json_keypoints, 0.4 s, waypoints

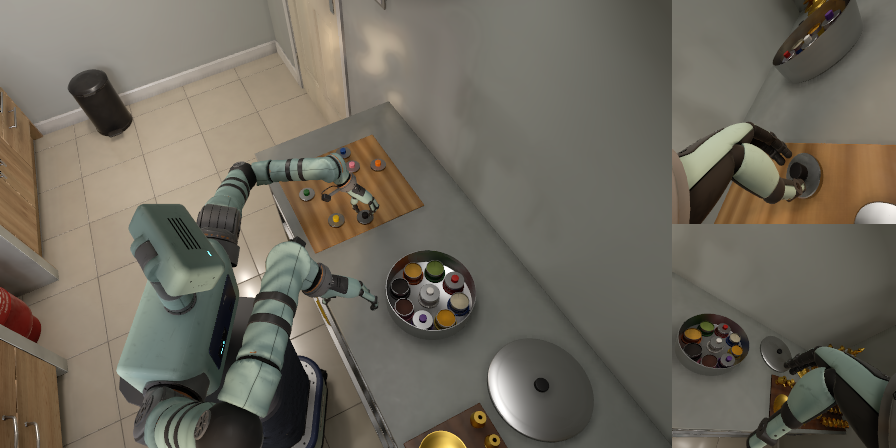R 404 21 368, 0 0 -100, 100 0 0, 81, tips 13 -10 103, 18 89 104, 3 90 105. L 399 484 45, 0 0 -100, -98 20 0, 30, tips 13 -18 104, 18 -61 106, 4 -61 105. Base. Camera 489 -365 1232, -12 55 -82, 99 8 -9
{"right": {"points": [404.0, 22.0, 487.6, 353.5, 21.3, 367.7, 454.1, 21.5, 367.6], "thumb": [12.6, -10.3, 103.3], "index": [17.8, 89.0, 104.3], "middle": [3.4, 89.6, 105.3]}, "left": {"points": [399.6, 484.6, 164.6, 375.2, 489.6, 44.6, 423.8, 479.4, 44.6], "thumb": [12.8, -18.3, 104.4], "index": [17.9, -60.6, 105.5], "middle": [3.5, -60.5, 105.3]}, "base": [0.0, 0.0, 0.000]}

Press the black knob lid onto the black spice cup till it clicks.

{"right": {"points": [404.2, 21.3, 487.5, 353.7, 21.2, 367.6, 454.3, 21.3, 367.4]}, "left": {"points": [399.4, 484.6, 147.3, 381.3, 488.4, 27.2, 418.5, 480.4, 27.3], "thumb": [12.8, -23.6, 104.3], "index": [17.9, -52.8, 105.6], "middle": [3.5, -53.7, 105.4]}, "base": [0.0, 0.2, 0.000]}
